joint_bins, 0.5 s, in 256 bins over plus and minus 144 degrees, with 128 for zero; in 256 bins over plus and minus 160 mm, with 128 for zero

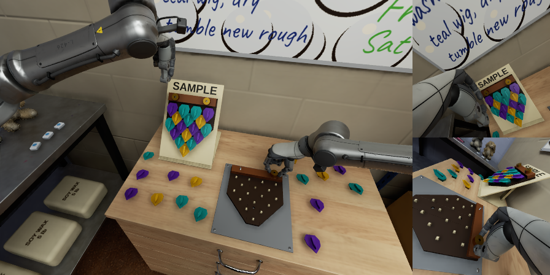R joints 61 64 -82 111 80 -33 -6, 595 -196 44, -2 -1 -100, 41 91 -2, 9, tips 16 34 134, 16 70 135, 7 48 69, -11 45 62. L joints 74 55 -48 119 61 -97 71, 654 162 362, 0 0 -100, -100 0 0, 5, tips 17 -35 122, 19 -66 124, 7 -47 80, -11 -44 71. Torso joints 732. Base. Camera 137 8 635, 72 7 -69, 9 -100 0

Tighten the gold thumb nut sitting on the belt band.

111 120 143 135 84 99 188 0 128 129 128 128 128 128 128 129 127 128 129 128 128 128 128 128 128 128 128 11 128 128 128 128 128 128 128 128 128 128 128 128 129 128 128 128
